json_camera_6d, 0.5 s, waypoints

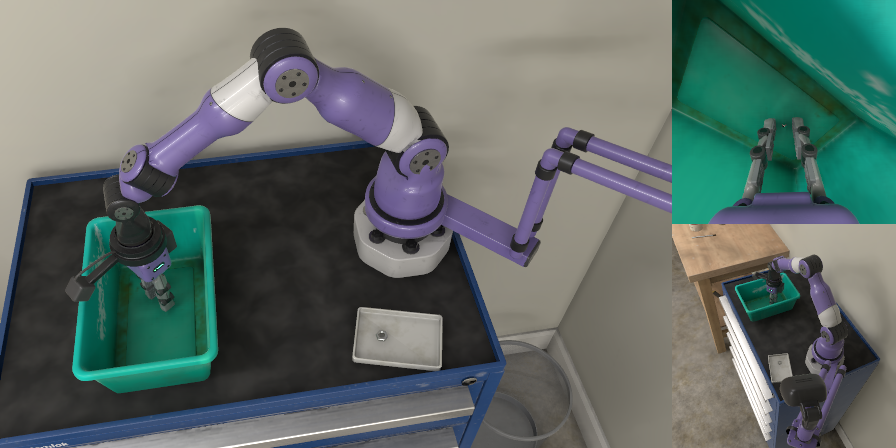R -253 102 926, 0 63 77, -76 -51 41, 20. Camera 801, 0 -63 -77
{"arm": {"position": [-0.253, 0.102, 0.926], "rotation": [-0.653, 0.586, -0.480, -0.757, -0.506, 0.413], "gripper": 0.020}}

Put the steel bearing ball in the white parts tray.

{"arm": {"position": [-0.253, 0.102, 0.926], "rotation": [-0.653, 0.585, -0.480, -0.757, -0.507, 0.412], "gripper": 0.000}}
